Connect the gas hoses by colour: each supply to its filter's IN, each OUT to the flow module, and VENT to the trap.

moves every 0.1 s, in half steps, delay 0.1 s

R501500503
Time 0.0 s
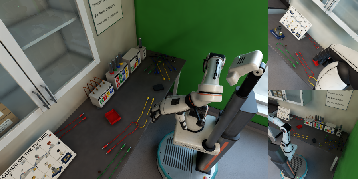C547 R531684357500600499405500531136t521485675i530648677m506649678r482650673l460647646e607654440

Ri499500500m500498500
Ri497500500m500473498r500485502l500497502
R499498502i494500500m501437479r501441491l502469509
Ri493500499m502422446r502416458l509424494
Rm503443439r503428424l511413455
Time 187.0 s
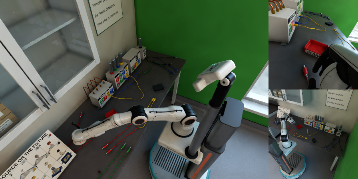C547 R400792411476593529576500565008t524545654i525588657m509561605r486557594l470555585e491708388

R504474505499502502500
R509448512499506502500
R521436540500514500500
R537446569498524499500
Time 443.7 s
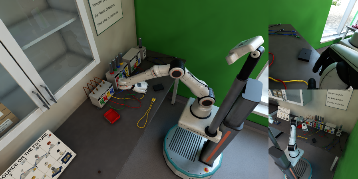C547 R499773496502592539600497503009t524545655i525589656m509562605r486557594l469556584e558673452

R583550443498554495500
R566570457498542495500
R543574474498526496500
R520560489497512498500
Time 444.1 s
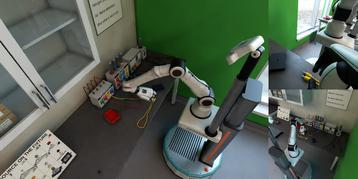C547 R514783486517591537595495470009t524545655i525589656m509562605r486557594l469556584e557674453

R508532498
hold
hold
R502498501
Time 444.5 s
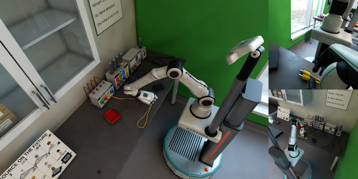C547 R517791485519591535593494465009t524545655i525589656m509562605r486557594l469556584e554677454

hold
hold
R508498518t500496500i500504500
R514500536500502500500
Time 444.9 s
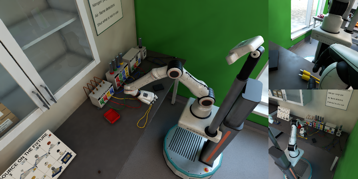C547 R516791485519592535593494465009t524545655i525589656m509562605r486557594l469556584e554677454

R518502545
R520502546
R519504548502502501500
R517508547
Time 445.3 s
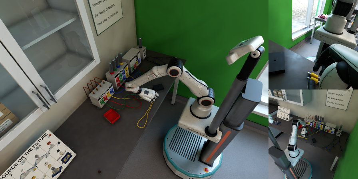C547 R520792495520592535593494464015t524541655i525593657m509562606r486557594l469556584e556677460

R517518539
R513528530
R509534517
R502534504
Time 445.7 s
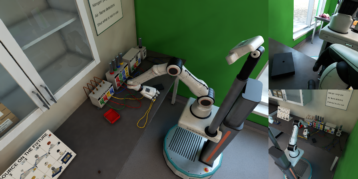C547 R523797503520591535593494463015t524541655i525593657m509562606r486557594l469556584e554680464

R499522490
R495508481
R494498474
R497498473
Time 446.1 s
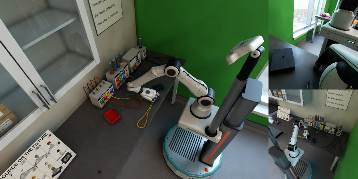C547 R522802500520591536593494463015t524541655i525593657m509562606r486557594l469556584e552681462

R499498474
R499498474
R497498473i499500500
R494498474
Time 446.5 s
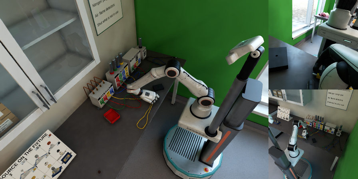C547 R521801495520591536593494463015t524541655i525593656m509562606r486557594l469556584e552681460

R493498475
R496500479
R498500487
hold
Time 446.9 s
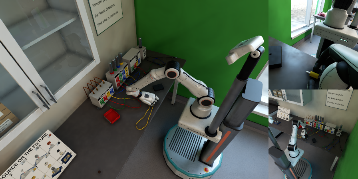C547 R519801489520591536593494463015t524541655i524593656m509562606r486557594l469556584e551681457

hold
hold
hold
hold
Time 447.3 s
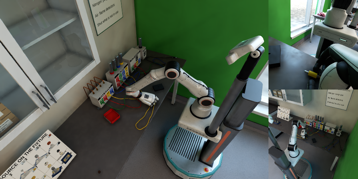C547 R519801489520591535593494463015t524541655i524593656m509562606r486557594l469556584e551681457

R505498498t500504500i500496500
R506500497t500504499i500496499m500500499
R507500495t501515494i502486494m500500496r500500497l501500497
R506500497t503525488i505476487m500499495r500500496l501501496
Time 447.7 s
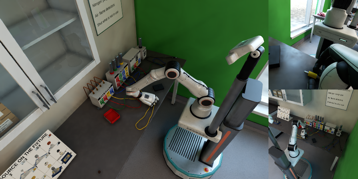C547 R520802489520591535593494463010t524544654i525590656m509562605r486557594l469556584e552680457

R505500498t504531483i506471482m500500495r500500496
Rt503525487i504478487m500500495r500500496l501501496
Rt503523489i503480490m500500496r500500496
Rt502519490i502484493m500500496r500501496l501501497
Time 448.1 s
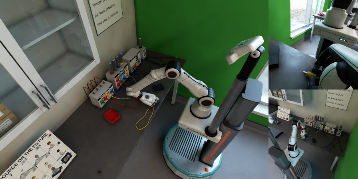C547 R520802488520591535593494463000t525551653i527582653m509562599r486557589l470557580e552680457

Rt501514491i501488495m500500496r500501496l500501497
Rt501510493i502492496m500500496r500501496l500501497
Rt501516490i502485491m500500496r500501496l500501497
Rt504526484i505476485m500501496r500501496l500501497
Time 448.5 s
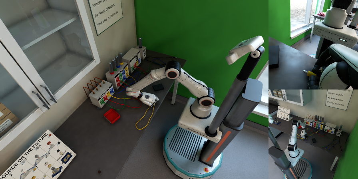C547 R520802488520591535593494463000t525553653i526582654m509562593r486558583l469558575e552680457

R503500499t504527484i506475484r500501496l500501497
Rt504531482i506471482m500502498r499501497l500501498
Rm500502498r499502499
Rm500501499r499502499
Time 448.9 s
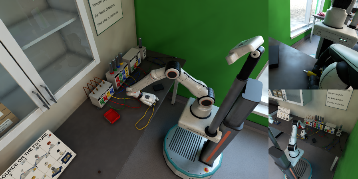C547 R520802488520591535593494463000t525553653i526582655m509563590r486559579l469559572e552680457

Ri506471480
hold
hold
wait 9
R496476502
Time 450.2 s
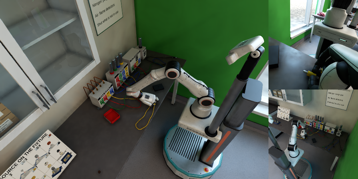C547 R520802488520591535593494463000t525554653i526582655m509564589r485561579l469560572e552680457

R486450504501496503500
R466440508502488505500
R446446511501480507500
R433458513502478505500
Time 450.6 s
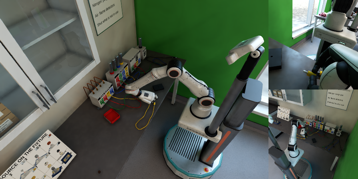C547 R516793489516592536594496467000t525554654i526582655m509564589r485561579l469560572e555677456

R427462516502476504500
R424466517501476503500
R424466517501476503500
R426466518502478501500
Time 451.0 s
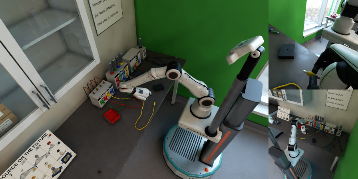C547 R500785492507592538599499484000t525554654i526582655m509564589r485561579l469560572e552680454

R426466520502478501500
R429468528502476504500
R438466541502476504500
R456466558501478503500
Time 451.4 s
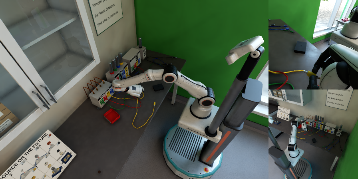C547 R481777497499592538600500503000t525554654i526582655m509564589r485561579l469560572e545688453

R475468573501480503500
R497472581502484505500
R515476582502486505500
R527480582502490505500
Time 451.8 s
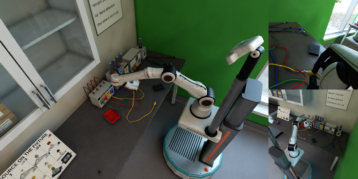C547 R476770513492592538599502516000t525554654i526582655m509564589r485561579l469560572e548685459

R532484581501492503500
R537488581501492503500
R540490580501490503500
R541492581501490503500
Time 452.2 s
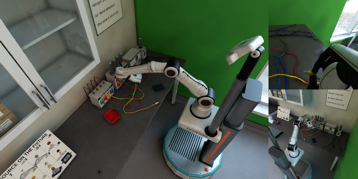C547 R483767531487592537597504523000t525554654i526582655m509564589r485561579l469560572e555679465

R541494578500490504500
R543496578500490504500
R546498577501488503500
R546500577499486502500
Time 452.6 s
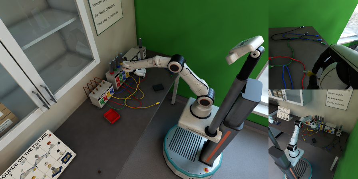C547 R491767548482592535595507531000t525554654i526582655m509564589r485561579l469560572e562674470

R546502577499486502500
R547504575501486503500
R547504575500486504500
R545506574500484504500
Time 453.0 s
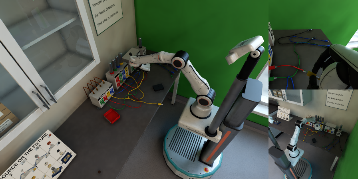C547 R500768565477592532590509542000t525554654i526582655m509564589r485561579l469560572e569671475

R547510575498482503500
R546512577498480503500
R542514577498476503500
R539524577496470502500
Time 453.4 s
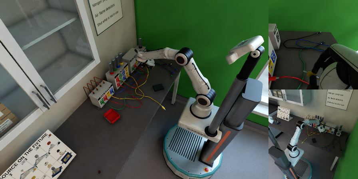C547 R508770580471592527584512552000t525554654i526582655m509564589r485561579l469560572e574670479

R533532576494464503500
R514544572493456505500
R494552563490452506500
R473556556494462503500
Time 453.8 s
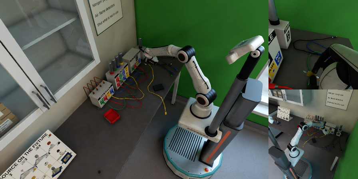C547 R513779598463592510563518576000t525554654i526582655m509564589r485561579l469560572e579675491

R457552551496476502500
R444544542499488502500
R438538541
R441526531
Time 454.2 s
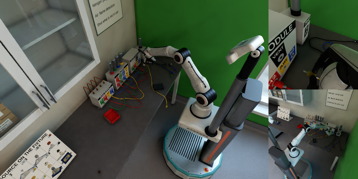C547 R503790608461592499550521584000t525554654i526582655m509564589r485561579l469560572e573689502

R451516525
R474504513
R491500504
hold
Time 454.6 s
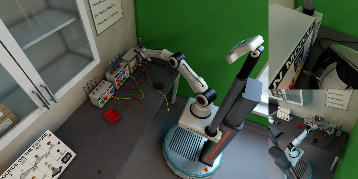C547 R495793613461592500550521584000t525554654i526582655m509564589r485561579l469560572e569698505

hold
hold
hold
R502498497
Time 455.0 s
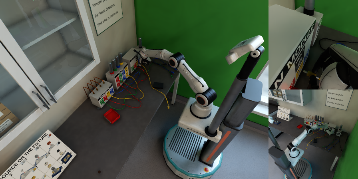C547 R494793613461592501550521584000t525554654i526582655m509564589r485561579l469560572e569697505

R500498496
hold
hold
hold
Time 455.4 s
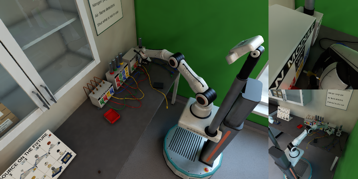C547 R494793613461592501550521584000t525554654i526582655m509564589r485561579l469560572e569697504

hold
R499496497500498500500
R495494497500494500500
R492494498500494500500
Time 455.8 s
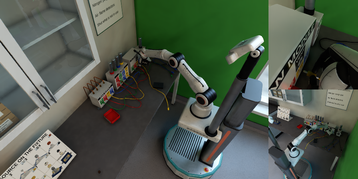C547 R494793612461592500549521585000t525554654i526582655m509564589r485561579l469560572e569697504

R492496502
R491498504
R491498504
R493498505
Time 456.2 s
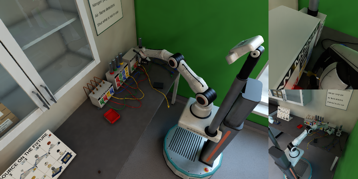C547 R492793613461592499547521586000t525554654i526582655m509564589r485561579l469560572e568700505

R493496505
R494500503
R492500502
R491498504
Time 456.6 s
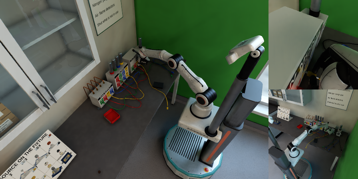C547 R491793614461592499547521586000t524554653i526582655m509564589r485561579l469560572e567702506

R491498504
R492498502
hold
hold
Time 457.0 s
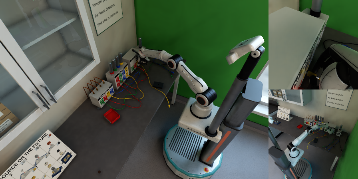C547 R490793614461592499547521586000t524554653i526582655m509564589r485561579l469560572e567703506

hold
hold
Rt505529482i506471480
R497500501500502500500t503515493i503485492
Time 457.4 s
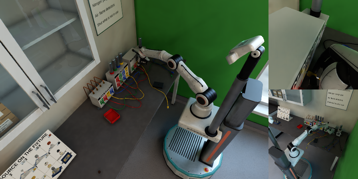C547 R490793614461592499547521586000t524554653i526582655m509564589r485561579l469560572e566703506

R501504503500504500500t500499500i500499500
Ri500501500
R501504498t500498500i499502500
R508506493t501499500i500503500
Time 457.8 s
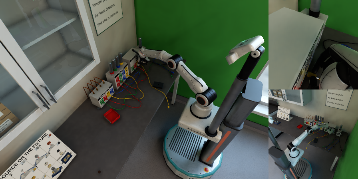C547 R490793615460592500549521585000t523552654i526582655m509564589r485561579l469560572e566703506

R516506488t500497500i499504500
R521506487t500497500i499504500
R521502487i500502500
R514500492i500499500
